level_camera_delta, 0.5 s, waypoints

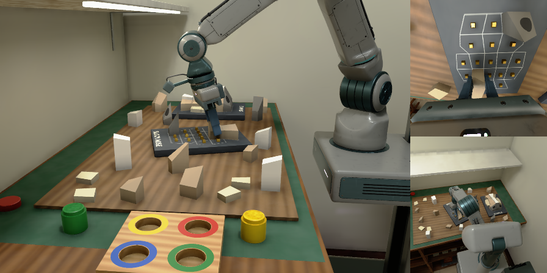R 25 279 960, 25 97 6, -24 1 97, 25. Base. Camera 334, 0 30 95, 100 0 0

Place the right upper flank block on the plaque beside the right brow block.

R500501500500500500513
